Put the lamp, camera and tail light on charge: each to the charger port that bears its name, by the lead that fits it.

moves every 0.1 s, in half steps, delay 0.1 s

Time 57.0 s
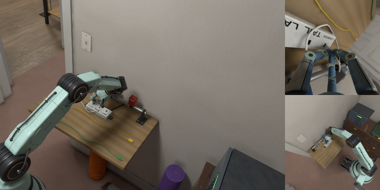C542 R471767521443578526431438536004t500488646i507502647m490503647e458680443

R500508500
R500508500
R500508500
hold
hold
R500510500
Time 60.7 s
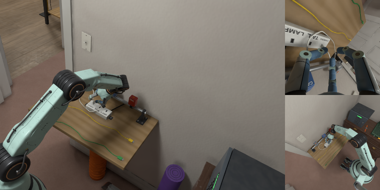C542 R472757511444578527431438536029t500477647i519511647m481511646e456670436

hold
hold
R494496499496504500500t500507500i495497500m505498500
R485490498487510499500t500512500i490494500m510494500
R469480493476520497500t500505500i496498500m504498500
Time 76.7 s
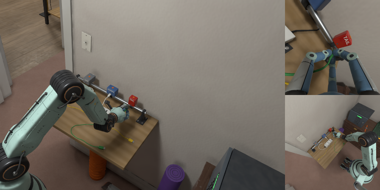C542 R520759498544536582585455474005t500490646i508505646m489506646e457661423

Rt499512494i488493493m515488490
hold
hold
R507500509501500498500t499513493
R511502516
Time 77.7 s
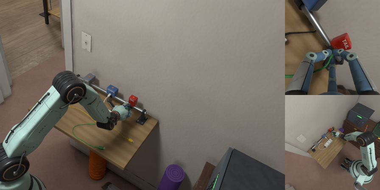C542 R522760503544535583585454474005t500490646i508504646m489505646e458663425

R504500509
R505500508
R507500509t499513493i489493493
Rt499513493
Rt499513493m515489489
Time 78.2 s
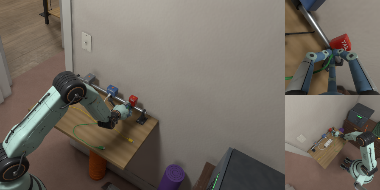C542 R523759504544535583585454474005t500490646i508504646m489505646e459664426

Rt499513493m516489489
Rt499513493
Rt499513493m515489490
Rt499513493
R503500506t499513493
R505500508t499513493
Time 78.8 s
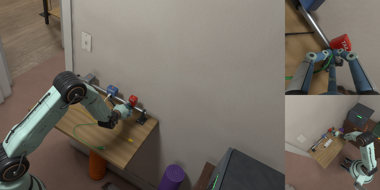C542 R524759505544535583585454474005t500489646i508504646m489505646e459664426

R507500511t499513493i490494494
R508502514t499513493
R510502515t499513493
R509500517t498513493
R509500517t498513493m516490490
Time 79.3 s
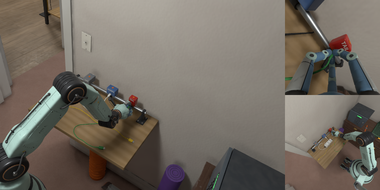C542 R524760505544536583585454474005t500489646i508503645m489505646e459665426

Rt498513493
Rt498513493
Rt498513493
Rt498513493
R503500506t498513493
R502500501t498513493i491495495
R499502497t498513493
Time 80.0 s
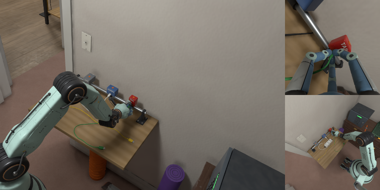C542 R524759506544535583585454474005t500489646i508504646m489505646e459665426

R498500496t498513493
Rt498513493m516489489
R499500497t498514493i490494494
Rt498514493
Rt498513493
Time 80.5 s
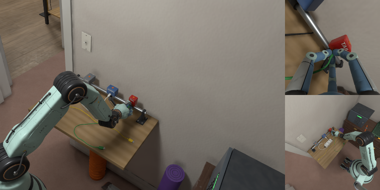C542 R524759506544535583585454474005t500490646i508504646m489505646e459665426

Rt499511494i491495495m514490491
Rt499505498i496498498m506496497
R500500500t500499500i501500500m499500500
Rt500497500i502501500m498501500
R499500497t500496500i504502500m496502500
R499500495t500490500i510506500m491505500
R495496492m493504500
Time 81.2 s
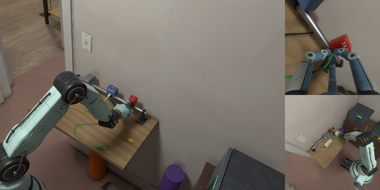C542 R524759505544535583585454474013t500485647i511506646m486507646e459665426

R492488486i506504500m496503500
R489480480
R484468472
R482458468
R480450467
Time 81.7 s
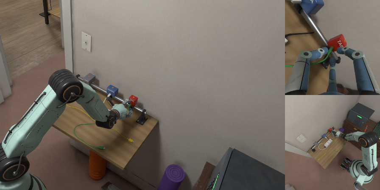C542 R521754500544535583585454474028t500478647i519511646m481511646e456660423

R482448468
R489464480
hold
hold
hold
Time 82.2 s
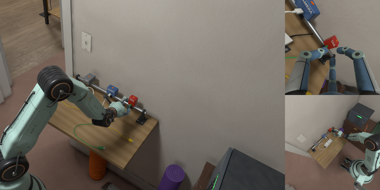C542 R518745494544535583585454474028t500478647i519511646m481511646e449652416

hold
R497500494492498493500t500490500i509505500m491505500
R492500486483496485500t500486500i513508500m487507500
R483500474469494477500
R477502464458490468500i506504500
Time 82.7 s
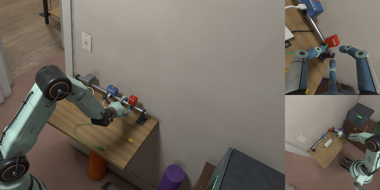C542 R517745492545539580582446480049t500467647i528516647m472516646e447651415

R475502455449486461500
R475502453441482458500
R472502456439476462500
R475502460440474467500
R476502458440478479500
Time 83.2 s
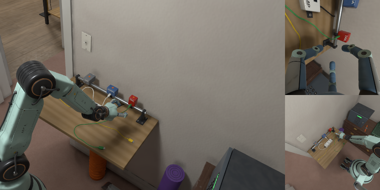C542 R510747480551559563556422528057t500464647i531518647m468518646e436643408

R475502453440484492500
R470502448438488503500
R467502446436488511500
R472500449439478513500
R476500458443462510500
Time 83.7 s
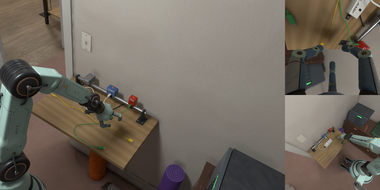C542 R502748465544585529544451575057t500464647i531518647m468518646e426639402

R483502469449446507500
R488502477455434509500
R492502479462428510500
R491502481467428513500
R491502481473430514500
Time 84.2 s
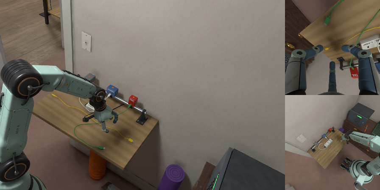C542 R497749456527596511494491599057t500464647i531518647m468518646e427639402

R492502482478428517500
R493502480483426520500
R493502480488426521500
R492508482491432520500
R493514484496440519500
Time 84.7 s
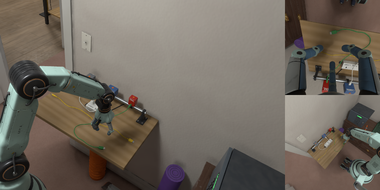C542 R494750451505600505432500574057t500464647i531518647m468518646e431641404

R493530489498456515500
R495544492499472509500
R497554498500484504500
R497556501
R497544501
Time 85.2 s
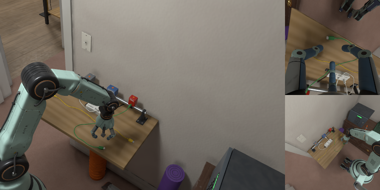C542 R492760449494600503413494550057t500464647i531518647m468518646e439644408

R498528499
R498514499
hold
hold
R498510499502492501500
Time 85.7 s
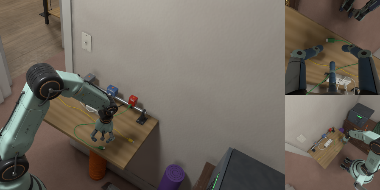C542 R492766449495600503413494550057t500464647i531518647m468518646e442646410

R495520497502484501500
R492534493500472500500
R491546492500462500500
R489552491500458500500
R489548491500462500500
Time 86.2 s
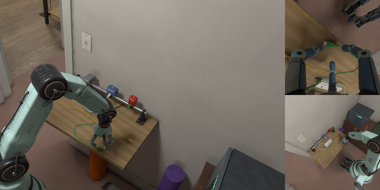C542 R490775447493600502404493527057t500464647i531518647m468518646e445648412

R492536493500476500500
R497522498500490500500
R498514499
R500508500
hold
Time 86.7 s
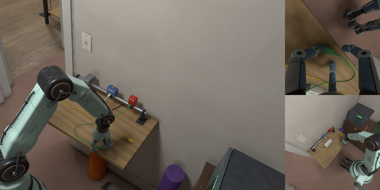C542 R489782446493600501401493512057t500464647i531518647m468518646e449652416

R500502500
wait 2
Ri492495500m509495500
Ri492495502m508496502
Ri492495502m508496502
Ri492495502m508495502
Ri490494500m509495501
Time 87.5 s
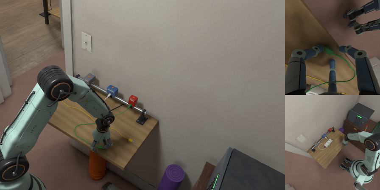C542 R489782446493600501401493512046t500464646i525514648m475514648e449652416

Ri488493498m511494499
Ri489494497m512493497
Ri493496498m508495498
Rm505497499
Ri497498499
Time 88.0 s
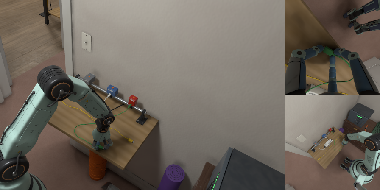C542 R489782446493600501401493512024t500464646i511506647m489506647e449652416

Ri495497499m503498499
Ri494496498m504498498
R500500500501500498500i493496498m505497497
R498500499497500485500i493496497m506497497
R498498499495500469500i493496496m507498496
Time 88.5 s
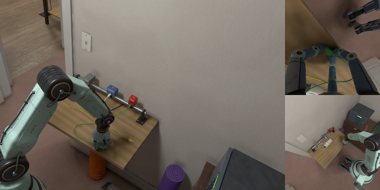C542 R489782446494600501401494512022t500463647i509505647m490505647e448652416

R496496500494500462500
R496494500494500462500i501503499m502503500
R497496501496500463500i502505499m503504500
R496496502496500463500i502506499m504505500
R496496502494500462500m504503500
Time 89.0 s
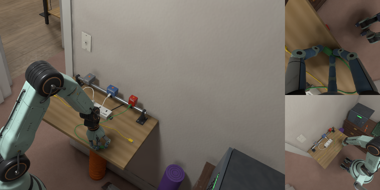C542 R489781446525597497404526512023t500463647i510506646m491506647e439648416

R497496501496500460500i498501500m503500499
R498496503497500459500i494496500m501496499
R500496504497500461500
R500496504499500474500
hold
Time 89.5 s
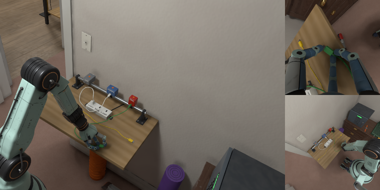C542 R488780446557582493419558510023t500464647i510506647m491506647e435649422

R500500500499500497500
hold
hold
Rt500504500i499499499m502499499
Rt500505500
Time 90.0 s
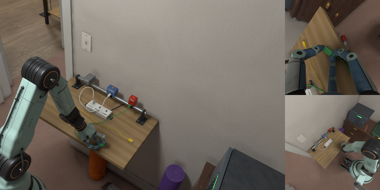C542 R488780446561579493422561510022t500464647i509505647m491505647e434650424

Rt500505500
Rt500505500
Rt500505500
Rt500505500
Rt500505500
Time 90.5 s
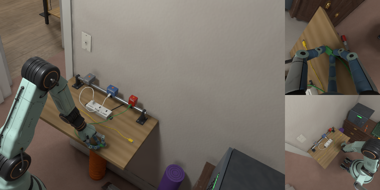C542 R488780446561579493422561510017t500472647i509505647m491505647e434650424

Rt500505500
Rt500506500
Rt500506500
Rt500503499
Rt500503498i494497497m507497497
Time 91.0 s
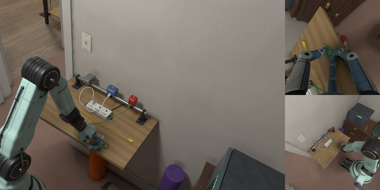C542 R488780446561579493422561510012t500479647i509505647m491505647e434650424

Rt500505497i490495495m510495495
Rt500505498
hold
hold
R500496500t500503499i490496495m510496495
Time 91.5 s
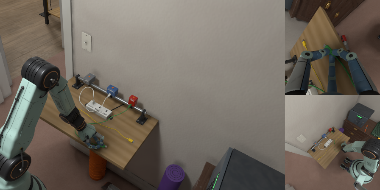C542 R488780446561579493422561510007t500483645i508503647m492503647e434650424

R500490500t500504499i489495494m511496494
R499478502m512496494
R498464508500502500500
R492448521501508503500i488496494m512496494
R486438536499512506500t500504498
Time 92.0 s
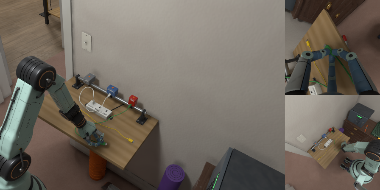C542 R488773447561579492422561511006t500484645i508502646m492502647e432647420

R480434553502520513500
R474434568504526521500
R475440578507530532500
R478450585512530542500
R486464591516528551500
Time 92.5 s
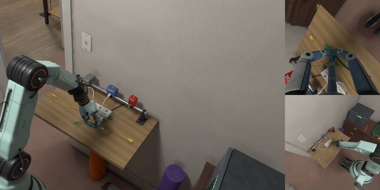C542 R481756464541590484416544531006t500484645i508502647m492502647e427643415

R494478596521524559500
R500488599529518566500
R503494597534514569500
R505496594539508567500m512496494
R506500589544504563500
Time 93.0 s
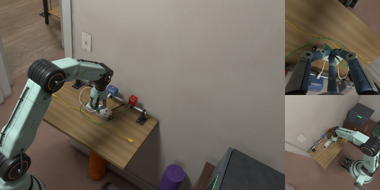C542 R478751491484599504415484550006t500484644i508502647m492502647e439652424

R507508578543502553500
R508518565537502540500
R509530547526500527500
R512540535516500516500
R512544523
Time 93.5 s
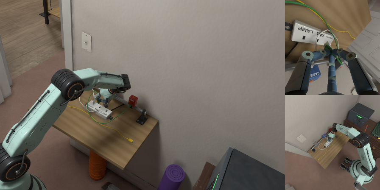C542 R479755510449580532429440537006t500484644i508502647m492502647e455667433

R511542516
R507532511
R505520508
hold
hold
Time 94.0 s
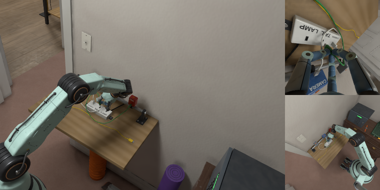C542 R481763514448578534431438537006t500485644i508502647m492502647e460675437

hold
R502512497514506508500
R503522495524512514500
R503522495517510510500
R501516498
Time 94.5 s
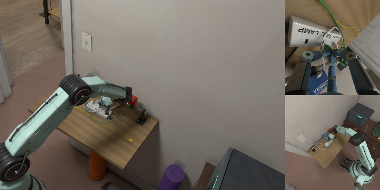C542 R481766514445571544436430533006t500485644i508502647m492502647e462675435

R499512502502500501500
R499508502
R500506500
R500506500
R500508500
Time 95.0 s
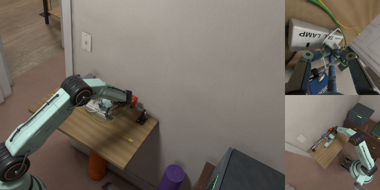C542 R481768514445570546437429533005t500485644i508502647m492502647e463677436

R500508500
Ri488495494
hold
hold
R500508500
R500512500
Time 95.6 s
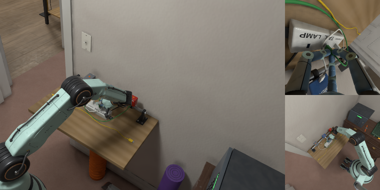C542 R481769514445570546437429532005t500486644i508503647m492502647e463677436

R501514503
R501514503
R501516503t500501500
R501518503i488493493
hold
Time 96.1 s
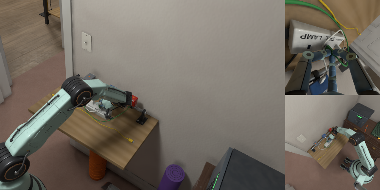C542 R481770514445570546437429532005t500487643i508505647m492504647e464678436

hold
Ri488492493m513493493
hold
hold
R500504500
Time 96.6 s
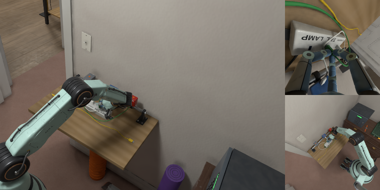C542 R481771514445570546437429532005t500487644i508505647m492504647e464679436

R498500499
R497498501
R499496502
R500496500
Rt500501500i491497495m510498495
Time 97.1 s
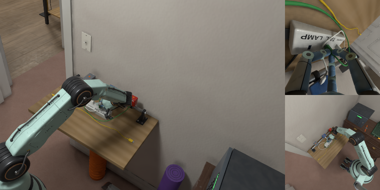C542 R481770514445570546437429533005t500485644i508503647m492501647e464678436

Ri490497495m510498495
Rt500502499i489496494m511497494
Rt500503499m512497494
R500500500t500501500i494499496m506500496
R500502500t500496501i504505499m497506499
Rt500493502i510509500m490510500
R500498500t500493502i511509500m489510500
R500496500t500494502
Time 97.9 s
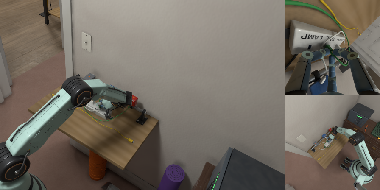C542 R481770514445570546437429533013t500482645i511506646m489506646e464678436

R500492500t500496501i504502500m496502500
R500486496
R502480489t500498500
R506474482
R508468475
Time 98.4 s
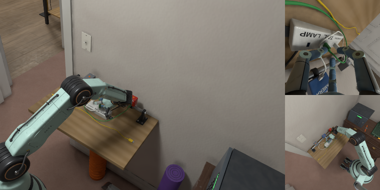C542 R482767513445570546437429533030t500476647i519511646m481511646e463676435

R509456466t500501500
R507452460t500502500
R504468474
R501490491
hold
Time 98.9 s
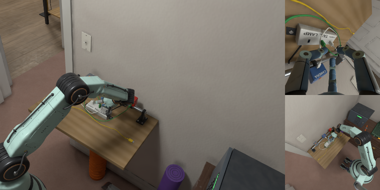C542 R483757505445570546437429533029t500477647i519511646m481511646e461668429

hold
R492494502492504502500t500507500i495498500m505497500
R478486506480510502500t500512500i490494500m510494500
R457474514467518504500t500509500m510495500
R439466520454528503500t500508496i490494495m510494495
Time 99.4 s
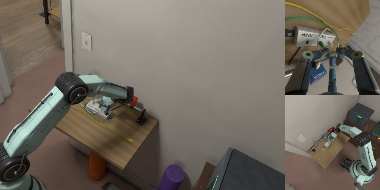C542 R481755505446572543439431540019t500484647i516509647m484509647e459667429

R428464525446538501500t500502500i497498500m503498500
R417466530441544498500t500509496i490494494m510494494
R411478533441550493500t500518490i480489485m520488485
R409490537446554489500t500503498i497498498m504498498
R407500540451558485500t500499501i500500501m500500501
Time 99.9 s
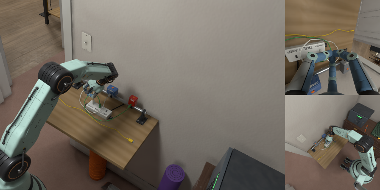C542 R461748512458588521463463585000t500493645i506503644m494503644e443659432

R406510542457560479500t500498501i503502502m498502502
R400514543464566474500t500501500i499500500m501500500
R398516544471572471500t500499501i501501502m498501501
R405520539481568470500
R422526533488558472500
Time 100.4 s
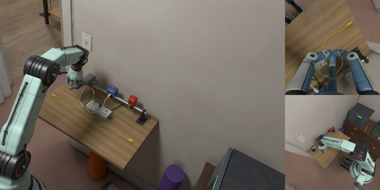C542 R435750523484599502519501598002t500491646i508504646m493504646e427660442

R446538524495542481500
R466552515499526490500
R485556505500512496500
R496556500
R500542500
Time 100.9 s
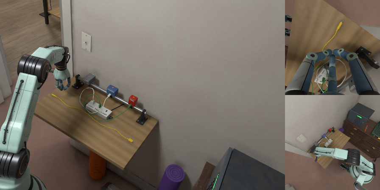C542 R422762529500600499551501586004t500490647i509505647m491505646e418666449

R500526500
hold
R501504498
hold
R500500500
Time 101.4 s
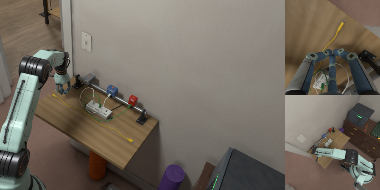C542 R422768529500600499551501586004t500490647i509505647m491505646e418668451

hold
hold
R498512499500508500500t500505500i495497500m504498501
R496526495500516500500
R493542491501526498500t500505500m505498500
R492552490501532498500t500505498i494496497m505497497
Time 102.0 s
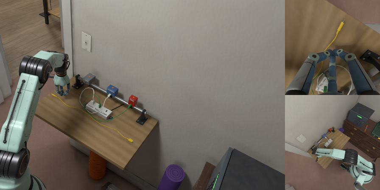C542 R421772528500600500558500581000t500492648i507504648m493504648e418669452

R493548491502526501500t500506497i493496496m506496496
R496538495502518501500
R499524497i493495496m507496497
R498512499
R500504500
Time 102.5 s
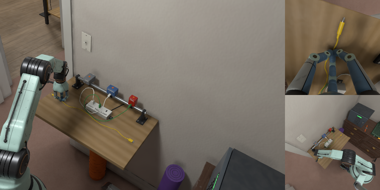C542 R420782527500600500571500570000t500493647i506504648m493504648e418672454

Rt500507497i491494495m508495495
hold
hold
R492502505
R482502510
